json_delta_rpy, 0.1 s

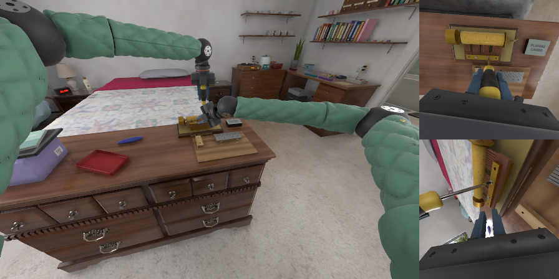R 804 -22 114, 60 56 -58, -42 -40 -82, 14. L 863 -48 213, 0 -1 -100, -4 -100 1, 29. Base. Head -6 35. Camera 143 -10 462, 81 -8 -58, -10 -100 0

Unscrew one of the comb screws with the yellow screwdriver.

{"left": {"position": {"x": -0.7, "y": 0.0, "z": 0.0}, "rotation": {"roll": -0.1, "pitch": -0.1, "yaw": 11.7}, "grip": 0.00}}
